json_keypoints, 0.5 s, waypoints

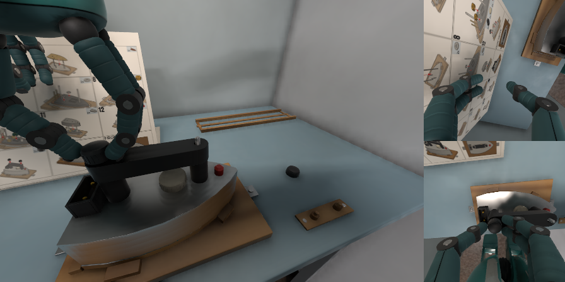R 330 88 149, -1 0 -100, 13 -99 0, 24, tips 0 -20 145, 12 21 147, -12 20 147. L 476 242 192, 0 0 -100, -93 -36 -1, 40, tips 0 30 146, 12 -27 146, -12 -28 147. Base. Head -8 32. Camera 197 -12 225, 84 -12 -53, -14 -99 0
{"right": {"points": [331.0, 87.7, 269.5, 327.0, 109.6, 149.6, 332.9, 66.3, 149.4], "thumb": [0.0, -20.4, 145.1], "index": [11.5, 20.8, 147.1], "middle": [-11.5, 19.9, 146.5]}, "left": {"points": [475.6, 241.4, 311.6, 448.1, 231.1, 191.4, 504.2, 252.7, 191.7], "thumb": [0.0, 29.5, 145.5], "index": [11.5, -27.5, 146.2], "middle": [-11.5, -27.9, 146.5]}, "base": [0.0, 0.0, 0.000], "head": [-0.140, 0.558]}

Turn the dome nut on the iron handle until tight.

{"right": {"points": [329.8, 86.0, 269.2, 308.1, 93.8, 149.5, 348.7, 79.4, 148.9], "thumb": [0.0, -20.6, 145.0], "index": [11.5, 20.6, 147.1], "middle": [-11.5, 19.6, 146.4]}, "left": {"points": [475.6, 241.4, 311.5, 447.9, 231.0, 191.3, 504.3, 252.8, 191.6], "thumb": [0.0, 29.9, 145.4], "index": [11.5, -27.6, 146.2], "middle": [-11.5, -28.0, 146.5]}, "head": [-0.141, 0.556]}
